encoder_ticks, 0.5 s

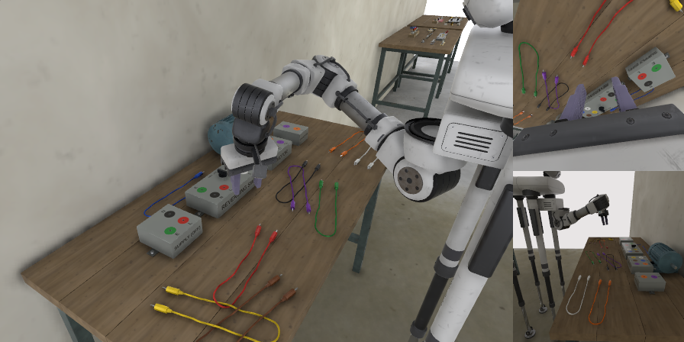R joints 28 112 -73 120 -74 105 -53, 587 194 214, 20 -19 -96, 54 84 -5, 44. Torso joints 593. Base. Camera 232 741 646, 44 -73 -52, -86 -52 0
2363,3317,1214,3411,1210,3241,1442,44,593,0,0,2048

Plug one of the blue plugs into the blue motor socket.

2388,3326,1072,3294,1096,3257,1468,44,593,0,0,2048
